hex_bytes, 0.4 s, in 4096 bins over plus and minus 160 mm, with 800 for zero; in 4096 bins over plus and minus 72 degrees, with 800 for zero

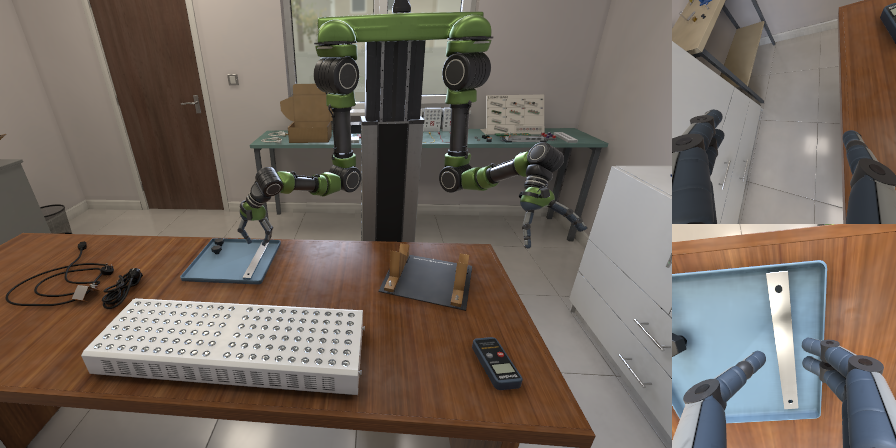R -305 634 1146, 0 100 0, 100 0 -10, 39, tips 0 -29 146, 12 28 146, -12 28 147. L 615 521 926, 27 72 -64, -92 38 4, 126, tips 0 75 145, 12 -74 147, -12 -74 147. Base. Camera 704, -1 45 89, 100 3 0

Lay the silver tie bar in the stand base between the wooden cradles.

7E67F59068008017F9B0E800800800800800800800800800800800800800800800000800800800800800800800800800800800800
